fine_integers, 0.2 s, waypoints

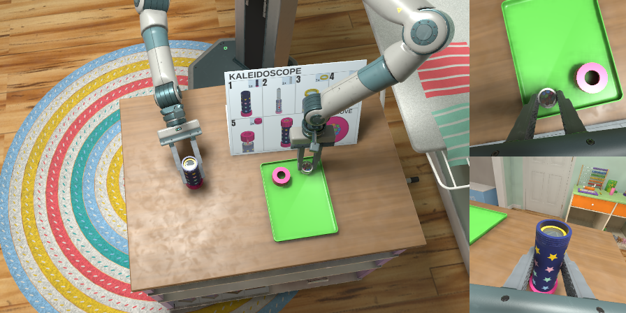R 648 364 75, 44 79 -42, 88 -48 0, 46. L 365 591 31, 17 17 -97, 72 -70 0, 36. Base. Camera 929 808 1395, -29 -28 -92, -67 74 -1
64758,36428,7458,-19566,-11539,-12434,4630,36497,59064,3101,-27881,-11807,-3388,3599,0,0,0

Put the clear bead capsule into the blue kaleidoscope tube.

64775,36403,7334,-19568,-11548,-12442,3637,37229,58439,5604,-27914,-11749,-3380,0,-1,1,3
